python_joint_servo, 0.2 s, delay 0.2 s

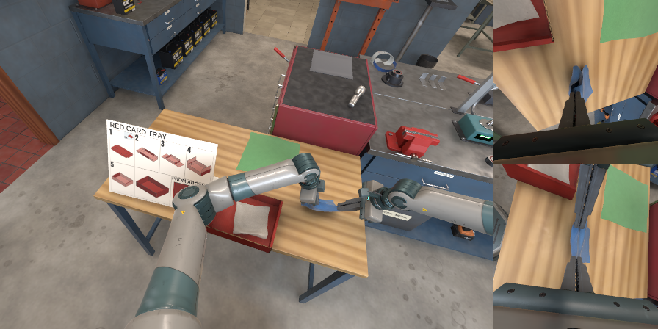R joints 102 28 -127 92 -82 35 -34, 705 -102 897, 24 33 -91, 97 2 26, 3. L joints 63 21 -65 89 65 -76 -33, 700 -2 897, 22 -39 -89, 97 2 23, 2. Torso joints 727. Base. Camera 181 186 1650, 62 12 -78, 29 -95 8
right.servo_j([1.776, 0.487, -2.208, 1.607, -1.431, 0.614, -0.594])
right.gripper.move(0.003)
left.servo_j([1.105, 0.374, -1.133, 1.546, 1.140, -1.323, -0.571])
left.gripper.move(0.002)
torso.move(0.727)
base.move(0.000, 0.000, 0.000)

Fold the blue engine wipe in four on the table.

right.servo_j([1.724, 0.590, -2.248, 1.882, -2.124, 0.553, -0.038])
right.gripper.move(0.001)
left.servo_j([0.990, 0.424, -1.202, 1.801, 0.853, -1.260, -0.395])
left.gripper.move(0.000)
